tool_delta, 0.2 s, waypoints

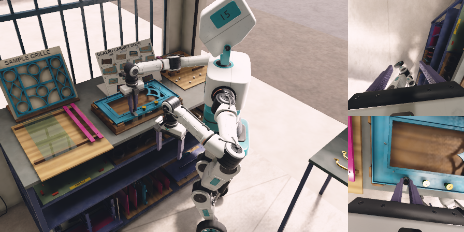R -191 1031 1377, 0 100 0, 78 0 63, 18. L 19 954 963, 0 100 0, -86 0 50, 95. Base. Camera 1123, 3 61 79, 100 -4 0

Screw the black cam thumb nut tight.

R500500500500500551496 L500500500 B500500500
